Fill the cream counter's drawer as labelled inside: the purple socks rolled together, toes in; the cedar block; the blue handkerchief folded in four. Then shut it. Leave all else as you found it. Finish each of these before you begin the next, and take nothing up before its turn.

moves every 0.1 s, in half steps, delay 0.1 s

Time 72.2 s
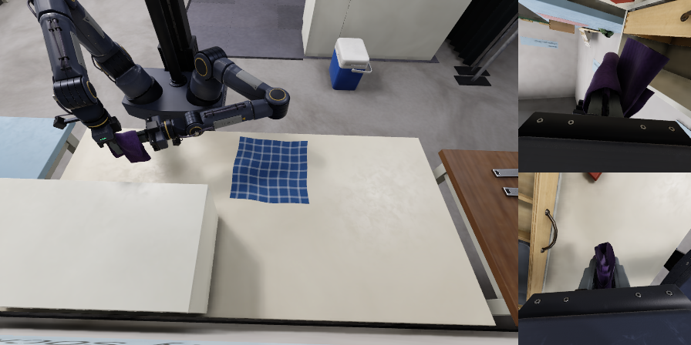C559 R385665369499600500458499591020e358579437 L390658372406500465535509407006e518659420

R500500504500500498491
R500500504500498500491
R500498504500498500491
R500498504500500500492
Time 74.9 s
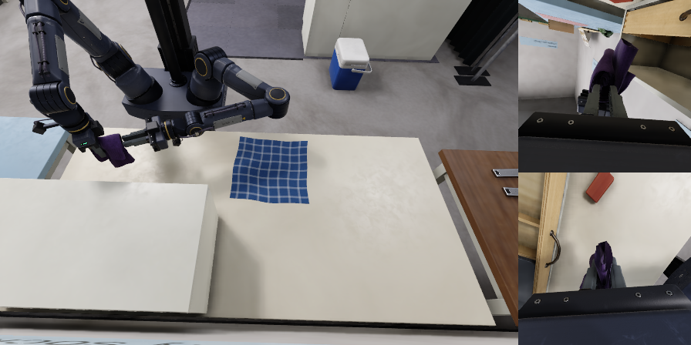C559 R371665364499600501458499591014e353580435 L390658371406500465535509407014e518658420

R410502510500514500500
R403504530500522500500
R401504544500526500500
R397504548500528500500
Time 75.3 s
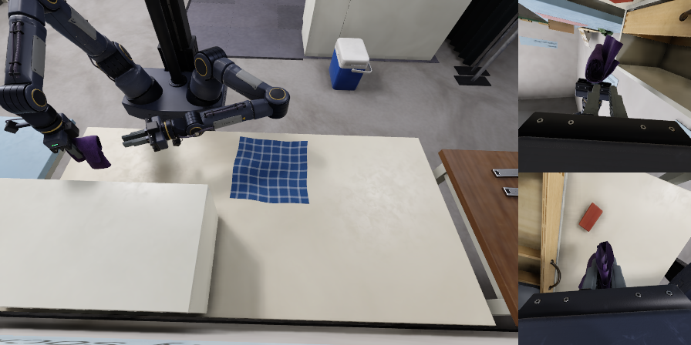C559 R352666365500600500467499595014e345579438 L390658371406500465535509407014e518658420

R399506548500530500500
R403506548500530500500
R413506544500526500500
R431504533500520500500
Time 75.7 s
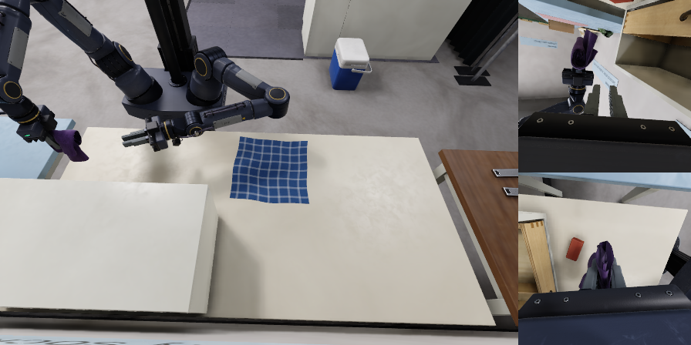C559 R330667375500600500488500599014e336577446 L390658371406500465535509407014e518658420

R456502523500514500500
R480500512
hold
hold
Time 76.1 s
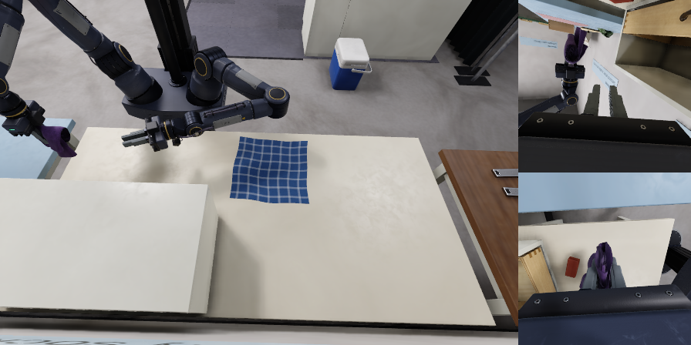C559 R320668380500600500498500600014e333576450 L390658371406500465535509407014e518658420

hold
hold
hold
R502496502
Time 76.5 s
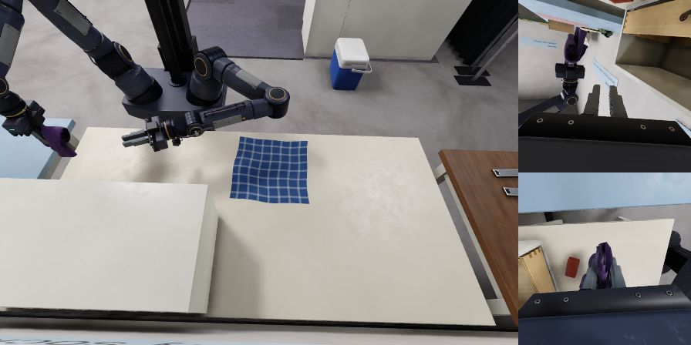C559 R320668380500600500498500600014e333576450 L390658371406500465535509407014e518658420

hold
hold
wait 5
L498500502502500500500
L494504502506500500500
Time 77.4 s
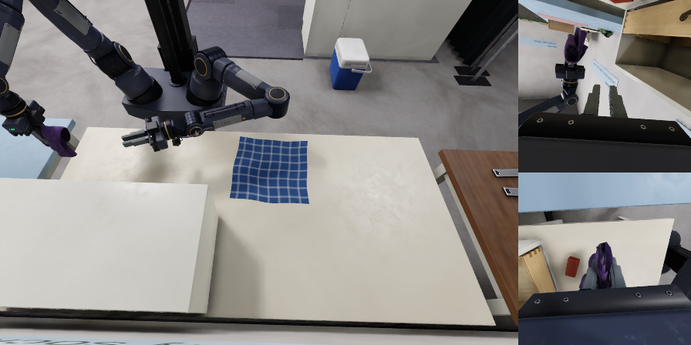C559 R320668380500600500498500600014e333576450 L390658371406500465535509407014e518658420

L490510504512502500500e494496490
L484516504518502500500e492480484
L480522502524504500500e486478480
R500500502e500502498 L474530503530504497500e480478476
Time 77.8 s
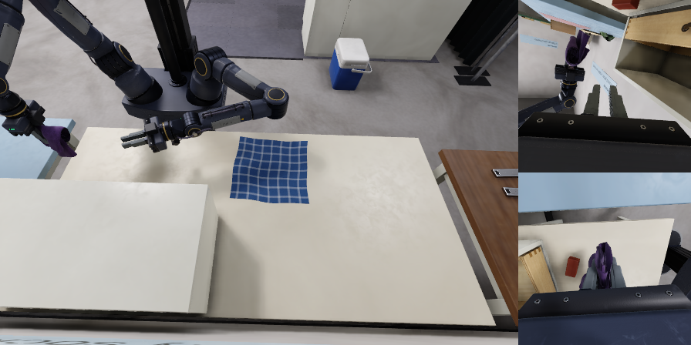C559 R320668380500600500498500600014e333576450 L388661371406503466534517408014e517657418

Re502504500 L472538503536502497500e475474474
L470540503542500495500e473468471
L470544503546500495500e467464473
Re500498498 L470548503550496493500e463460469
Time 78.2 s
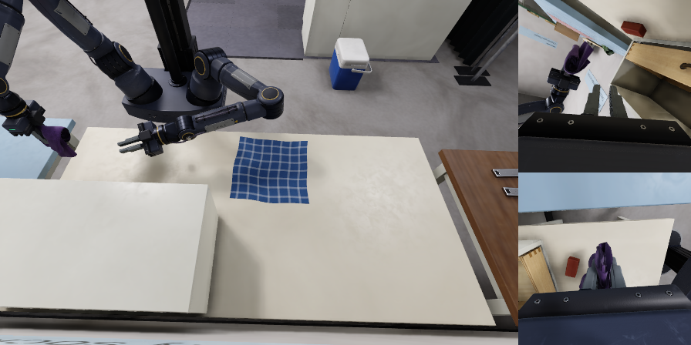C559 R320668380500600500498500600014e333576450 L382669371406513470533540415014e512651413

L472550501552494493500e461458471
L474552499556490491500e455456471
L476552496556486489500e453452473
L480550492556480489500
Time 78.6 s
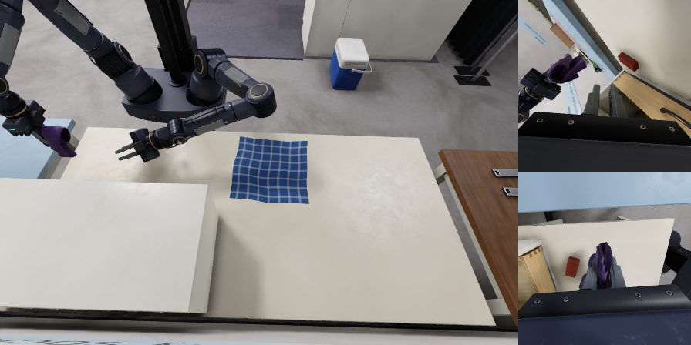C559 R320668380500600500498500600014e333576450 L376680371408529475539568438014e503643407

L484546488556476489500e446444479
L488542484554472489500e446454483
L492538478554466489500
L495528474550462491500
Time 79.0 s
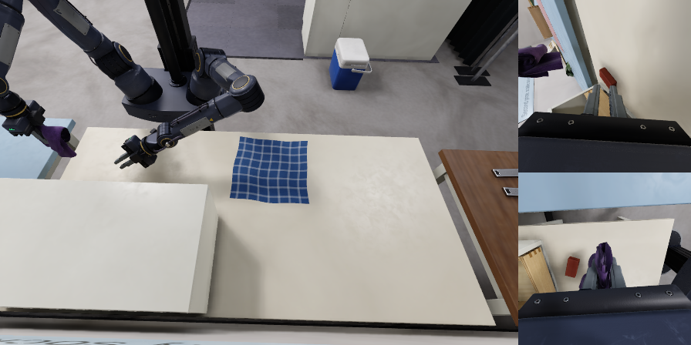C559 R320668380500600500498500600014e333576450 L372691368415547476552583479014e491631402

L497520470546460493500
L501512468542456493500e444452501
L505508466538454493500e440446505
L509502468532454493500e440446511
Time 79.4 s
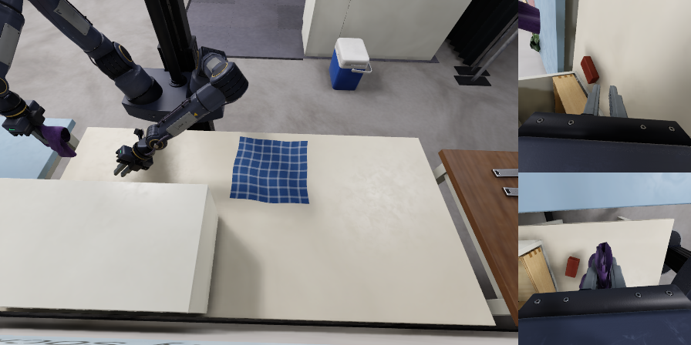C559 R320668380500600500498500600014e333576450 L372696361426561471556579525014e477619401

L513498468528452491500e442450515
L517496470522452490500e444456517
L526498475518450486500e446458519
L536498479514450480500e446460521
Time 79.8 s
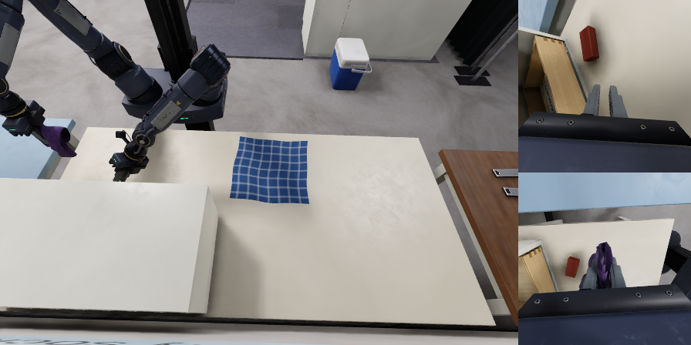C559 R320668380500600500498500600014e333576450 L374696354442572462545567559014e465608404

L542492481508450478500e448462523
L542484483500452482500e454468523
L538476483496456486500e460472523
L536472483494460488500
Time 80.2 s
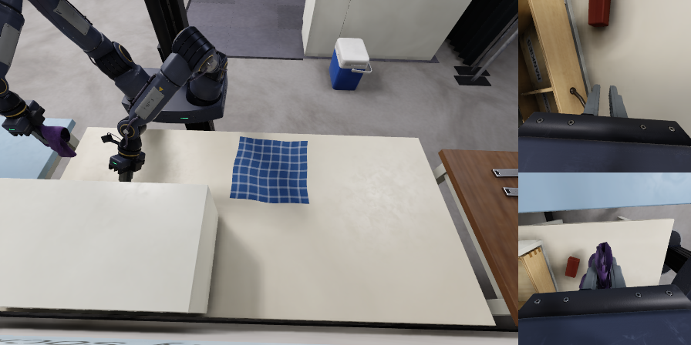C559 R320668380500600500498500600014e333576450 L382695349470581450528558577014e454600409

L532470485492464492500
L526470489490470494500
L522472492490474496500
L516476494492480498500
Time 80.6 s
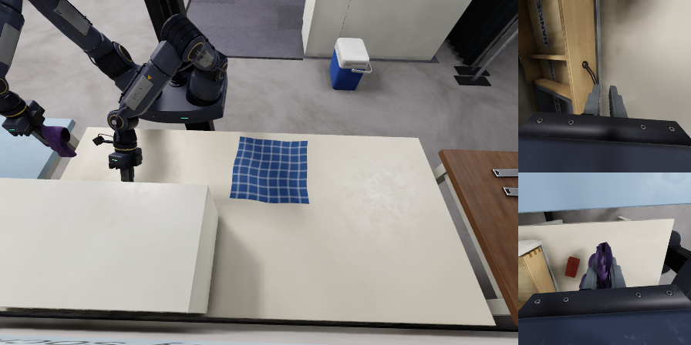C559 R320668380500600500498500600014e333576450 L389689346490579440510561579014e448595414

L512482498494486498500
L508490500
hold
hold
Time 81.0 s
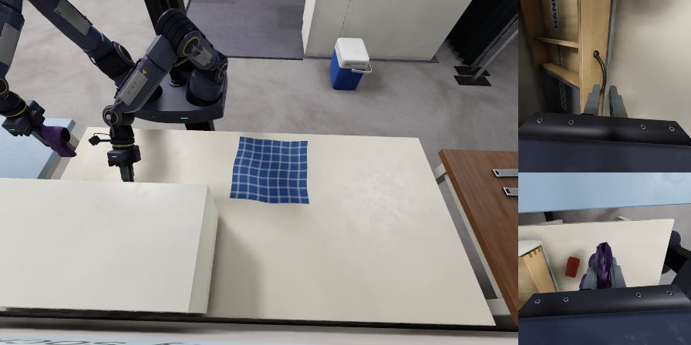C559 R320668380500600500498500600014e333576450 L391685344498577436502564577014e446593416

hold
L500498502
hold
hold
L502498502
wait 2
L502502500500500500509
L504516486
L505532472500498500500
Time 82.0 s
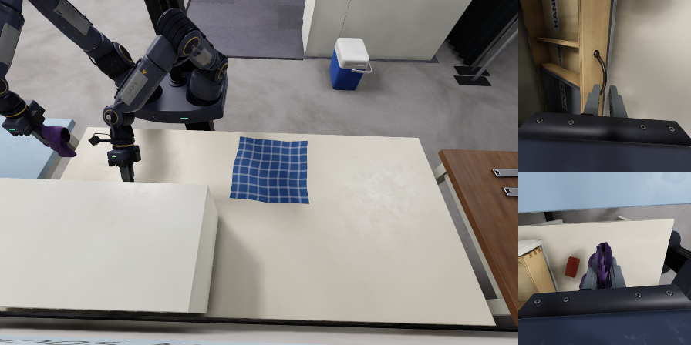C559 R320668380500600500498500600014e333576450 L391685344498577436503564577014e446593415

L505540468
L505538470
L504530476
L502524480
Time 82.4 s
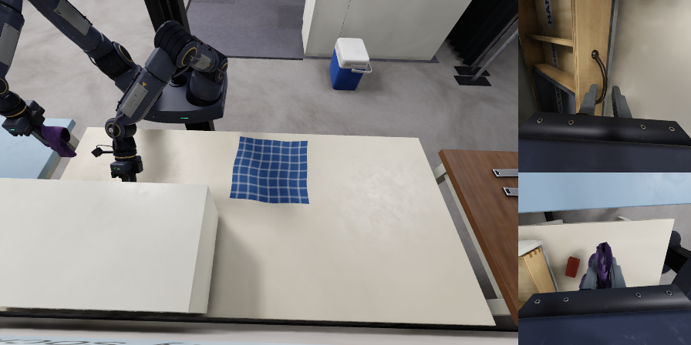C559 R320668380500600500498500600014e333576450 L392693338499577436502564577023e443599410

L500514488
hold
hold
L502498504500500502477
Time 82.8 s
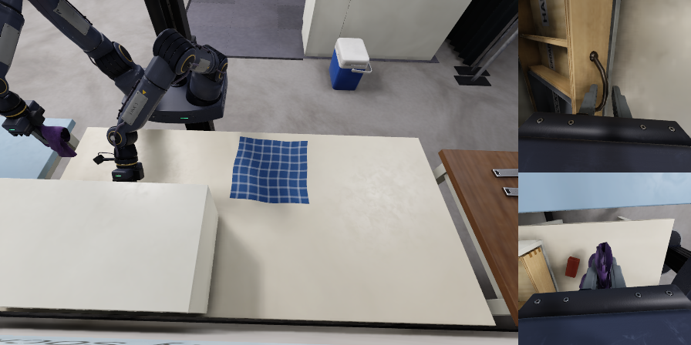C559 R320668380500600500498500600014e333576450 L392697334499577436502564577023e442602408

hold
L502498502
hold
hold
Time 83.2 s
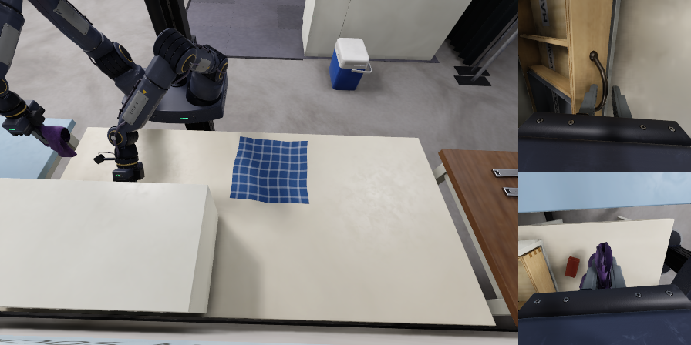C559 R320668380500600500498500600014e333576450 L392697335498577436502564577019e443602408

hold
hold
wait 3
L502498524
L503498546
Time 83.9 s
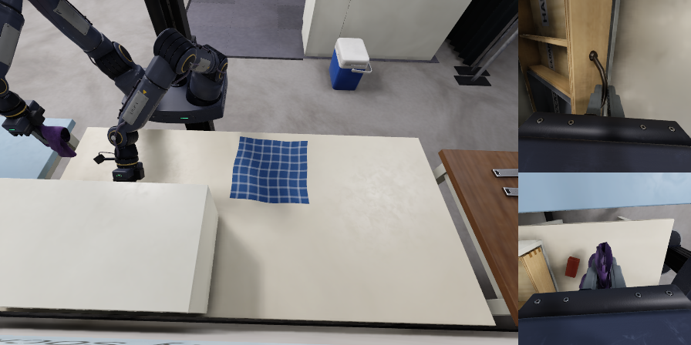C559 R320668380500600500498500600014e333576450 L392697335498577436502564577009e443602408

L503498560
L503498556
L503498550
L503498544
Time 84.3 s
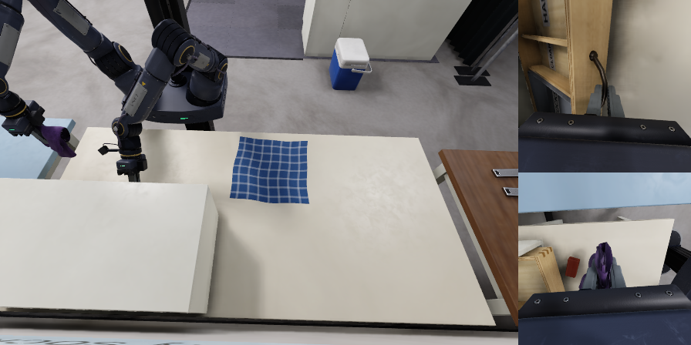C559 R320668380500600500498500600014e333576450 L393697345498576435502565576009e442598412

L503498542
L503498542
L503498542
L503498542
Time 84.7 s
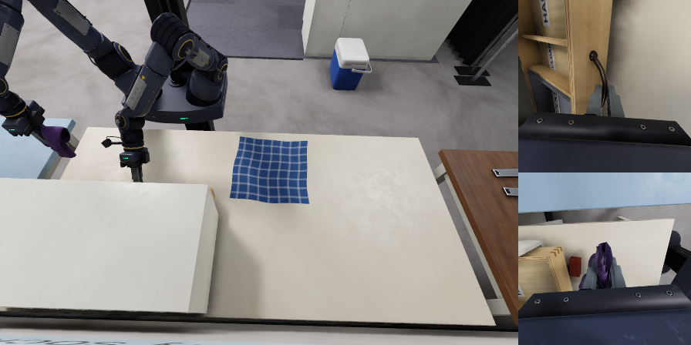C559 R320668380500600500498500600014e333576450 L393697352498576435502565576009e442595414

L503498542
L503498542
L503498542
L503498542
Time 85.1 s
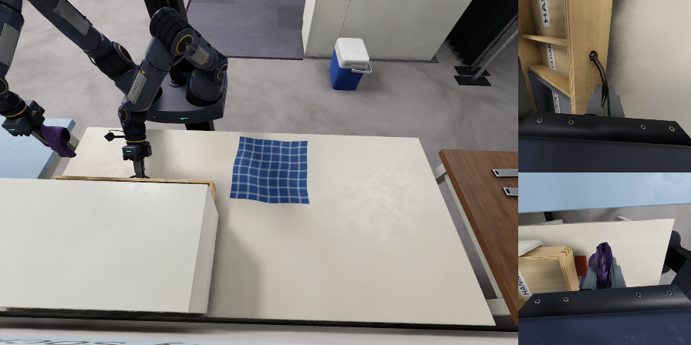C559 R320668380500600500498500600014e333576450 L393697359498576435502565576009e442593417

L503498542
L505498540
L505498528
hold
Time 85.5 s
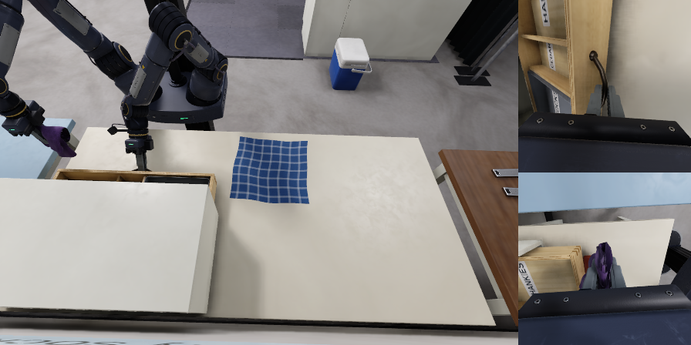C559 R320668380500600500498500600014e333576450 L393697366498576435502565576009e441591419

hold
hold
L502498502500500500500
hold
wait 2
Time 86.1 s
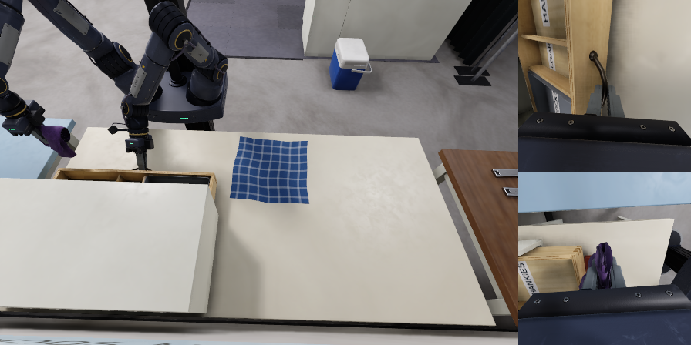C559 R320668380500600500498500600014e333576450 L393697366498576436502564576009e441591419

L502498502500500500517
hold
hold
hold
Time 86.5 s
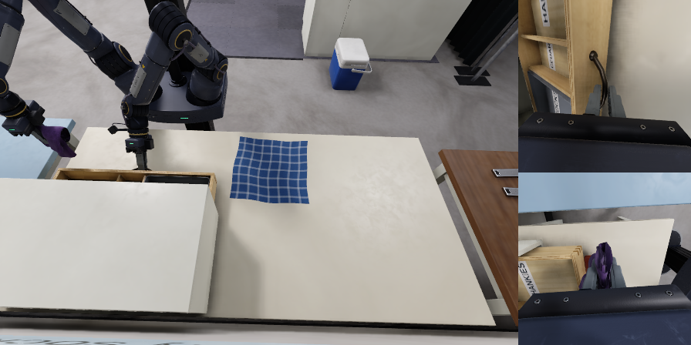C559 R320668380500600500498500600014e333576450 L393697366498576436502564576018e441591419

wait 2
L502498504
L502482518
L503462536500500500474
R504498502 L507448546502496500500
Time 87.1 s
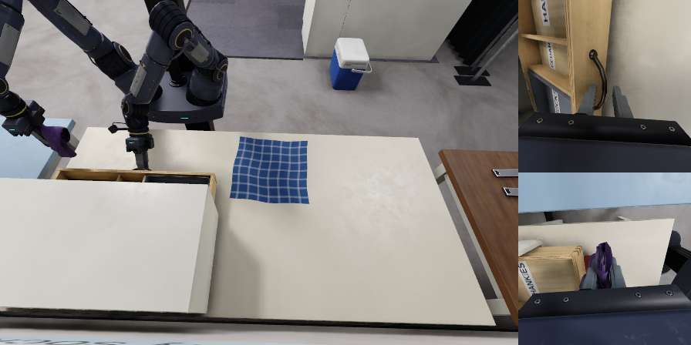C559 R320668380500600500498500600014e333576450 L393695367498576436502564576026e442590420

R508498500498502500500 L517446546502492502500
R536500489494502500500 L549454537506478512500
R570500477490502500500 L587466530510460522500
R591500468486502502500 L615472526513448528500
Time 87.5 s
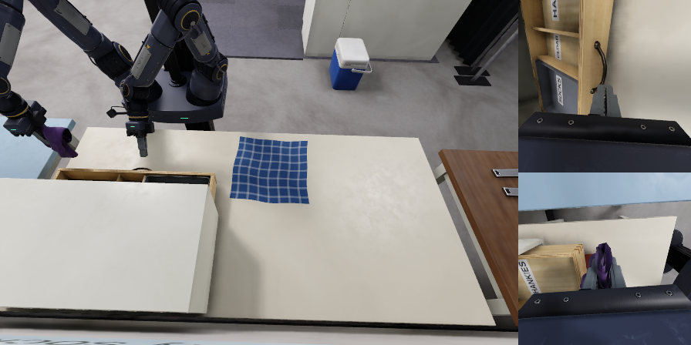C559 R323668379501600498499502600014e333576450 L398685377500578437493563578000e449582430

R597500468484504500500 L624474524515442528500
R597502468484504500500 L627476526517440530500
R597502468484502500500 L627476525517440532500
R597500466484502498500 L625474526517440530500
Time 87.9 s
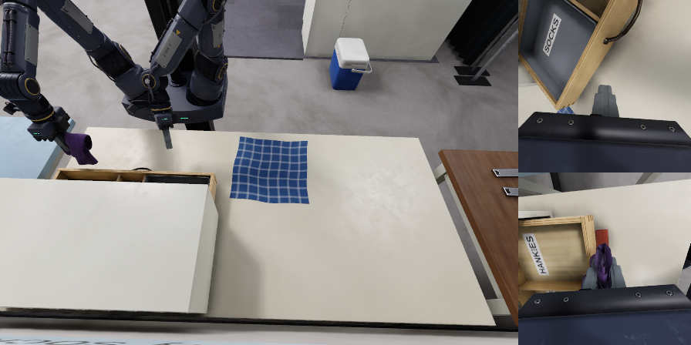C559 R343669371499599488500512599014e340575448 L424679382507585447449548571000e468576445

R599500466484502498500 L625474526517438530500
R597502466484502498500 L623474526517440530500
R595502468484502500500 L621474526517442530500
R597502468484504500500 L621474526517440530500
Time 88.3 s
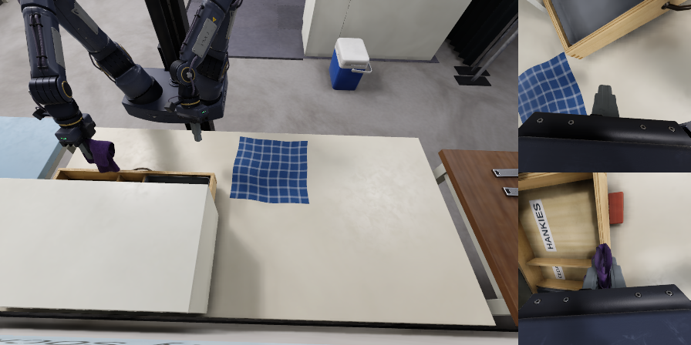C559 R365670364499597477501523597014e349576445 L450674387507592461414525545000e480575465

R599502468484504498500 L617474526515440530500
R599504468488502498500 L586480518510456522500
R601504470492500500500 L548488511506476512500
R603508472494500500500 L520496506504488504500
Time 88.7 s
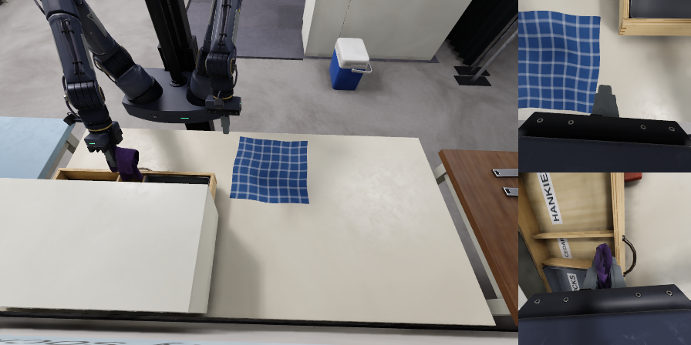C559 R386671356498595468503532595014e363578440 L474668392500596473400502508000e481575477

R601510474
R599514474 L498498502
R594518474
R568534475
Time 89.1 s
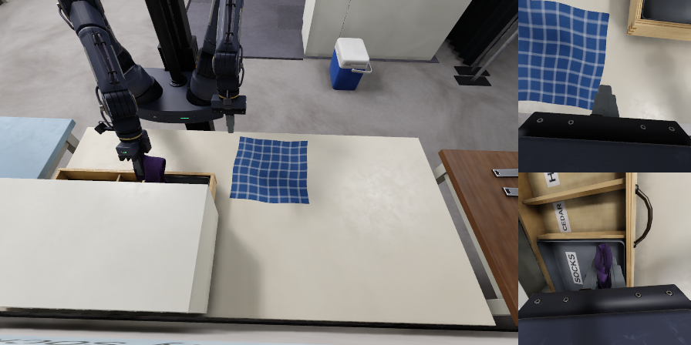C559 R409673350498594466503534594014e379586434 L477668392499597474400500502000e481575477

R534550475
R511558472
R501556474
R498550476
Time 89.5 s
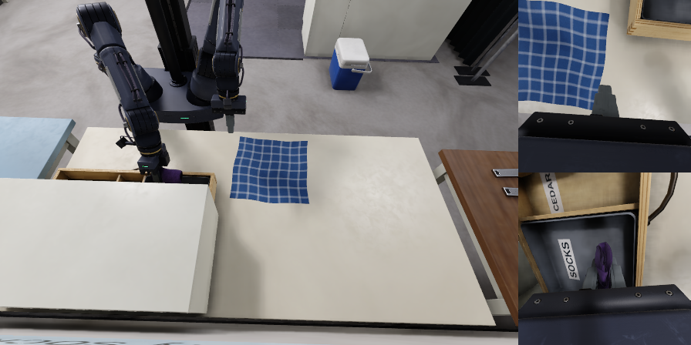C559 R419683344498594466503534594014e387595427 L477668392499597474400500502000e481575477

R498540476
R496534476
R496532478
R496520486
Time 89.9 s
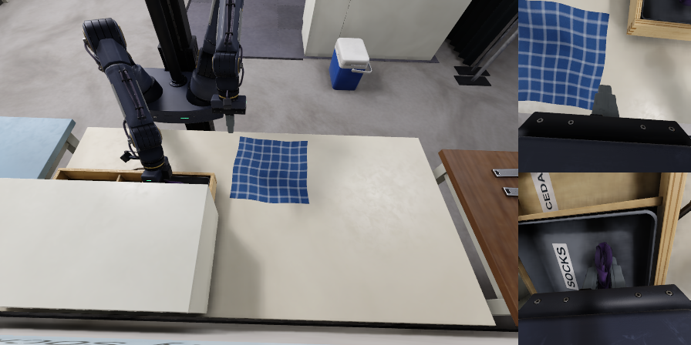C559 R419693338498594466503534594014e389602421 L477668392499597474400500502000e481575477

hold
R498500500
hold
hold
hold
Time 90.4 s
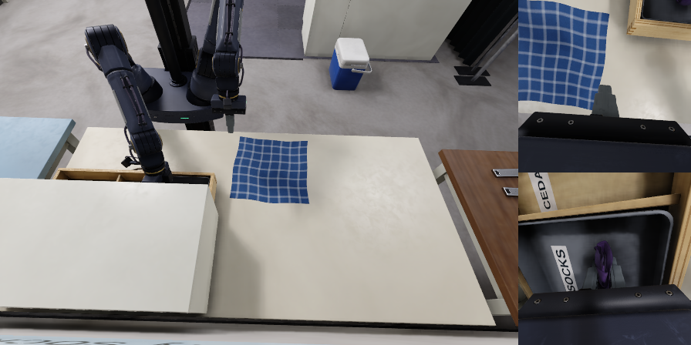C559 R419696336498594466503534594014e390604419 L477668392499597474400500502000e481575477

hold
hold
L496498502
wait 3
R498498500500500500540
R498496500500500500540
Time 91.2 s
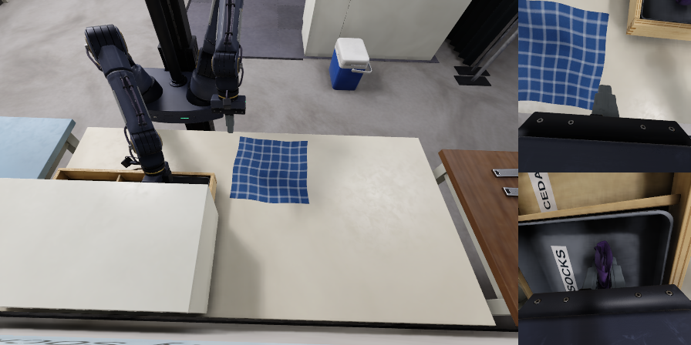C559 R419696336498594466503534594014e390604419 L477668392499597474400500502000e481575477

R498496502498500498540
R498494502498502498540
R498494502500502500537
R498492502500500500500
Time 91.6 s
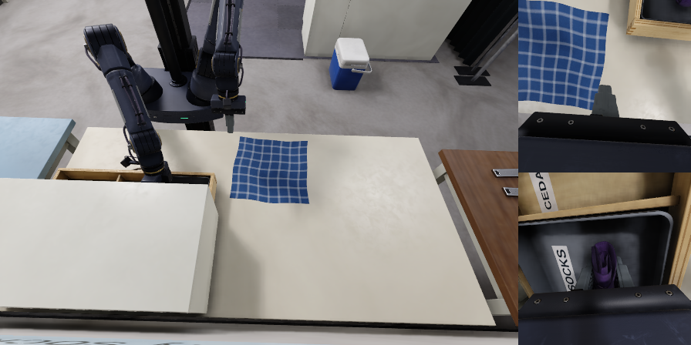C559 R419695336499594466504534594037e389604419 L477668392499597474400500502000e481575477

R492480508
R484466516
R478456522 L498498502
R477452526
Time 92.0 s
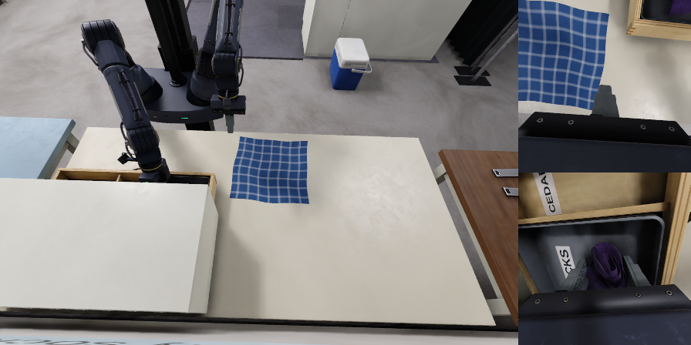C559 R417691338499594466504534594060e388600421 L477668392499597474400500502000e481575477

R473448529
R467448533
R453448543500496502500
R437452551500488504533
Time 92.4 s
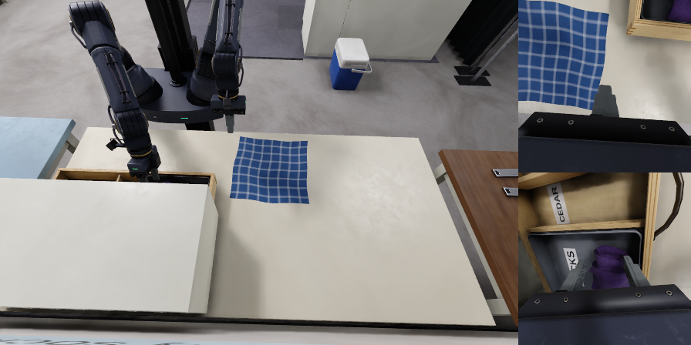C559 R412681344499594465503535594060e382591428 L477668392499597474400500502000e481575477

R419466552502468512500
R405484550502448518500
R397498546502436522500
R393504546502430524500
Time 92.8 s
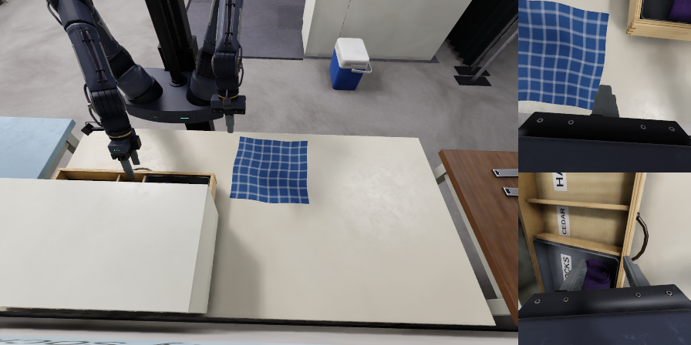C559 R395674354499594466479533592060e368581437 L477668392499597474400500502000e481575477

R395506546503428526500
R395506546503426526500
R397506544502426524500
R395508544502428524500
